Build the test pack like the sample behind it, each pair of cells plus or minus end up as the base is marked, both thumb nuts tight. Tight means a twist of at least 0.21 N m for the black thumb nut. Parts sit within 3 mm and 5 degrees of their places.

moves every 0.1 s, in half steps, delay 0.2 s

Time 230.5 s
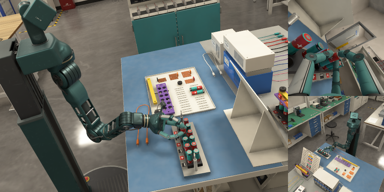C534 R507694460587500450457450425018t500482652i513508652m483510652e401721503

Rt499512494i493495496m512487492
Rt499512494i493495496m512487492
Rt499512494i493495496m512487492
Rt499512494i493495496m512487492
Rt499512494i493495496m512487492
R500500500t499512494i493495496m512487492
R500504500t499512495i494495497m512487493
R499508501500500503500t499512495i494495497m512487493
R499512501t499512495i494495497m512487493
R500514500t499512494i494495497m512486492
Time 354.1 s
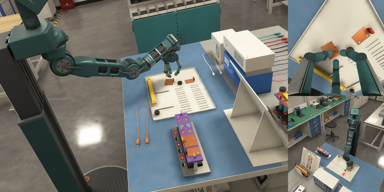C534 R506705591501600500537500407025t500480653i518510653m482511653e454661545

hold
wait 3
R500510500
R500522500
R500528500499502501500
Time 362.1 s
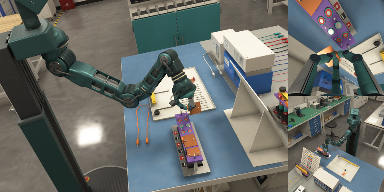C534 R515684477508599512454494588003t500492650i512507653m493504651e455671496

R459514447485482516500
R473516465491488510500
R483516477495494506500
R492512490
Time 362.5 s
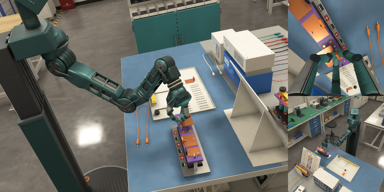C534 R506687465496600501443497582003t500492650i512507653m493504651e452673492

hold
hold
hold
R500498500
hold
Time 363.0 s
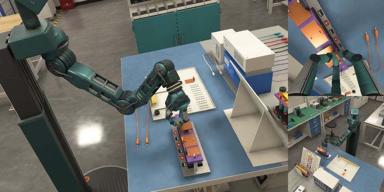C534 R505688463495600500443497582003t500492650i512507653m493504651e451674492

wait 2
R501508499500500506500
R503514497502502510500
R504512498
R503508500
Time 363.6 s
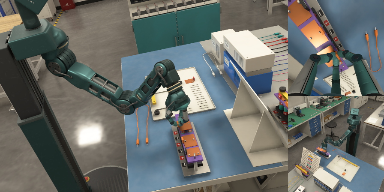C534 R505689463493600500443496582003t500492650i512507653m493504651e451674492

R500506500500500500500
R500506500
R500506500
R500508500
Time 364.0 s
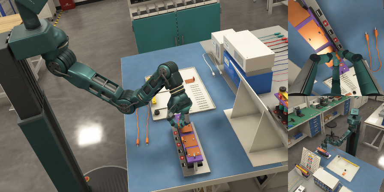C534 R505691463490600501444494582003t500492650i512507653m493504651e452673492

R500506500
hold
R499502499
hold
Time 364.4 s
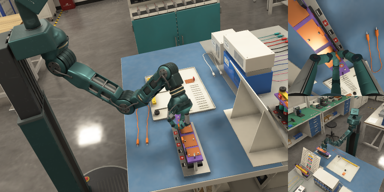C534 R506692463490600501444494582003t500492650i512507653m493504650e451674492

hold
hold
hold
R499502501
Rt500503497i487493492m507496495
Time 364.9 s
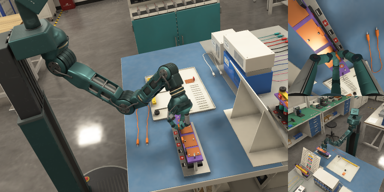C534 R506693463490600501444494582003t500492650i512507653m493504650e451674492

R499502499t500495500i497498496m497502499
Rt500489502i504503499m490506502
Rt500489503i505503500m489506503
Rt500491502i506503501m490506503
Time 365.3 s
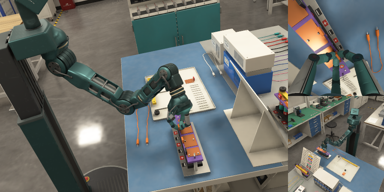C534 R505693463490600501444494582007t500489650i512507652m492505650e451674492

Rt500497500i503502500m496502501
hold
Rt500501500m501499500
hold
Ri499500500
hold
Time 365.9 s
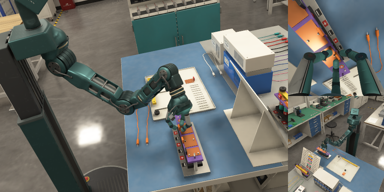C534 R505693463490600501444494582024t500480652i518510652m482510653e451674492

hold
R501484501
R502470504
R511462515503504497500
R523464529508510491500t500499500i501501500m499500500
R541476550515518487500
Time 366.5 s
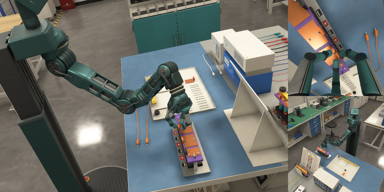C534 R506689463490600501444494582023t500480652i517510652m483510653e453672492

R552494568522524482500
R558504579524530479500
R559506581526532480500
R559506581526532480500
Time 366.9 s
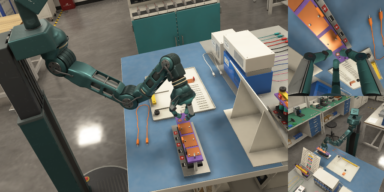C534 R515685475502599513455489589025t500479652i518510652m482510653e457668496

R556506578527532482500
R555504577527534482500
R553504575528536484500
R552504574528538484500
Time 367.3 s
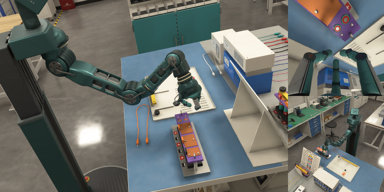C534 R526687490518594527472478593025t500479652i518510652m482510653e458667500

R550502570529538486500
R547502567529538486500
R546502563529540489500
R541502562528542490500
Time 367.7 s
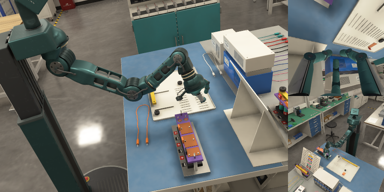C534 R539687508539583539497459591025t500479652i518510652m482510653e460666506

R540500557529542491500
R537502555529542491500
R535502551528544493500
R531504547529544494500
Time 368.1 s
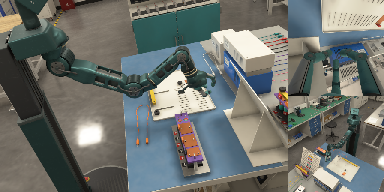C534 R548687521557572541519441578025t500479652i518510652m482510653e460665512

R529504542529544494500
R526506540530544497500
R523506537528546499500
R519506533528546499500
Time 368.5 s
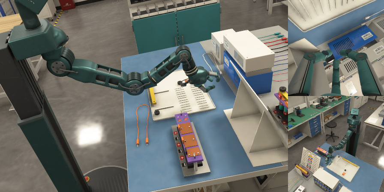C534 R555688530571561534538426555025t500479652i518510652m482510653e460665517

R514508532528546501500
R510510528530546503500
R508512526527546503500
R504516525529546504500
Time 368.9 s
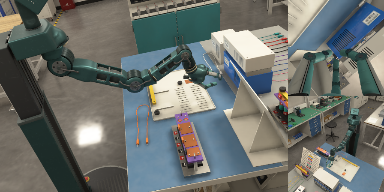C534 R559689537581556520551417523025t500479652i518510652m482510653e460664522

R501512525526544504500
R499508513516528503500
R499502504507510501500
hold
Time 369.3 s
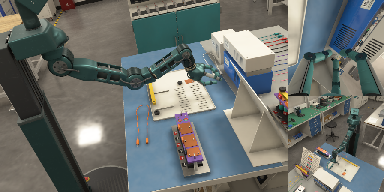C534 R560692541583556506556417493025t500479652i518510652m482510653e460664525

hold
hold
hold
R498506511511518502500
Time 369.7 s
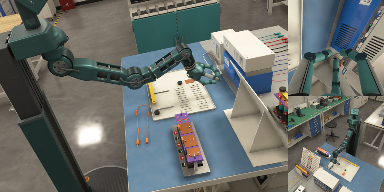C534 R560692542583556504556418488025t500479652i518510652m482510653e460664525

R494514522522538506500
R490518526527548509500
R487518526529548510500
R483518528529546510500
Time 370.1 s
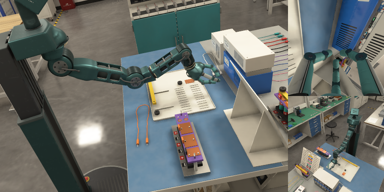C534 R559694544581558495554422470025t500479652i518510652m482510653e460663528

R480518528529546510500
R477518531530548511500
R476518532530546511500
R473516535529546513500
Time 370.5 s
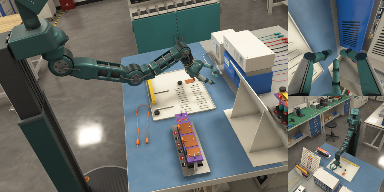C534 R556698549574565483546433442025t500479652i518510652m482510653e459662531

R472518537530546514500
R472514542532544515500
R471512544532544515500
R471508550533544517500
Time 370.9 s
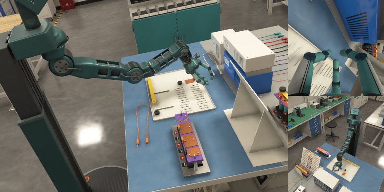C534 R550702556560576475526452416025t500479652i518510652m482510653e459661535

R470508554533544517500
R473504557535542515500
R473502559536542517500
R478498561536540517500
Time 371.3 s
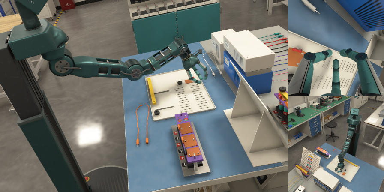C534 R544704566542588478501475403025t500479652i518510652m482510653e459659539

R482496559535536515500
R487494553530530511500
R491496546525524509500
R496504531517516508500
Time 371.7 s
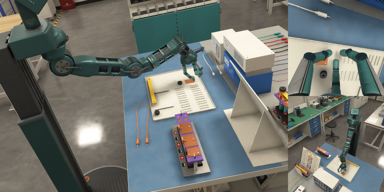C534 R538704581525597493471501404025t500479652i518510652m482510653e458657542

R498510517512510505500
R499508507
hold
hold
